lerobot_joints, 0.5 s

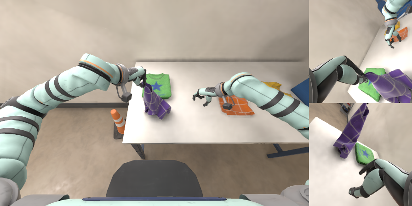R joints 35 71 -30 117 96 -68 14, 452 -237 121, 0 0 -100, 65 76 0, 29, tips 13 11 104, 13 67 105, 6 37 62. L joints 62 49 -39 133 74 -93 76, 441 45 259, 23 -18 -96, -76 58 -29, 0, tips 13 -33 106, 14 -43 106, 5 -38 53. Torso joints 249. Base. Head 0 48. Camera 132 -1 564, 58 0 -82, 0 -100 0
{"right_j1.pos": 34.6, "right_j2.pos": 70.5, "right_j3.pos": -30.1, "right_j4.pos": 117.5, "right_j5.pos": 95.7, "right_j6.pos": -67.7, "right_j7.pos": 14.0, "right_grip.pos": 36, "right_thumb_x.pos": 13.0, "right_thumb_y.pos": 10.7, "right_thumb_z.pos": 104.5, "right_index_x.pos": 12.5, "right_index_y.pos": 67.4, "right_index_z.pos": 105.4, "right_middle_x.pos": 5.6, "right_middle_y.pos": 36.6, "right_middle_z.pos": 62.2, "left_j1.pos": 62.1, "left_j2.pos": 48.8, "left_j3.pos": -39.3, "left_j4.pos": 133.4, "left_j5.pos": 74.2, "left_j6.pos": -92.8, "left_j7.pos": 75.7, "left_grip.pos": 0, "left_thumb_x.pos": 12.5, "left_thumb_y.pos": -32.5, "left_thumb_z.pos": 105.7, "left_index_x.pos": 13.9, "left_index_y.pos": -43.4, "left_index_z.pos": 105.6, "left_middle_x.pos": 5.4, "left_middle_y.pos": -38.0, "left_middle_z.pos": 52.7, "t1.pos": 249.1, "forward.pos": 0.0, "left.pos": 0.0, "turn_left.pos": 0.0, "pan.pos": 0.0, "tilt.pos": 47.9}

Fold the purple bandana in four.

{"right_j1.pos": 34.5, "right_j2.pos": 70.5, "right_j3.pos": -30.1, "right_j4.pos": 117.5, "right_j5.pos": 95.7, "right_j6.pos": -67.6, "right_j7.pos": 14.0, "right_grip.pos": 36, "right_thumb_x.pos": 12.3, "right_thumb_y.pos": 9.8, "right_thumb_z.pos": 104.5, "right_index_x.pos": 12.1, "right_index_y.pos": 67.9, "right_index_z.pos": 105.3, "right_middle_x.pos": 5.6, "right_middle_y.pos": 36.6, "right_middle_z.pos": 62.3, "left_j1.pos": 68.4, "left_j2.pos": 45.3, "left_j3.pos": -30.8, "left_j4.pos": 128.4, "left_j5.pos": 77.8, "left_j6.pos": -82.3, "left_j7.pos": 61.8, "left_grip.pos": 0, "left_thumb_x.pos": 15.2, "left_thumb_y.pos": -59.0, "left_thumb_z.pos": 93.9, "left_index_x.pos": 18.7, "left_index_y.pos": -19.5, "left_index_z.pos": 93.9, "left_middle_x.pos": 5.5, "left_middle_y.pos": -38.1, "left_middle_z.pos": 52.6, "t1.pos": 249.4, "forward.pos": 0.0, "left.pos": 0.1, "turn_left.pos": 0.0, "pan.pos": 0.0, "tilt.pos": 47.9}
